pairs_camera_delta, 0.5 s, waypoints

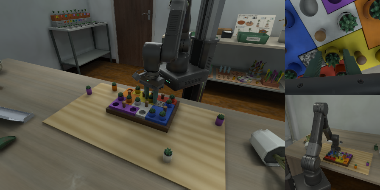R 40 17 698, 0 84 55, -71 -38 59, 40. Base. Camera 454, 0 -84 -54

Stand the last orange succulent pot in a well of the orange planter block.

position x=-4 y=-45 z=-25 | base forward=+0 left=+0 turn_left=+0.0
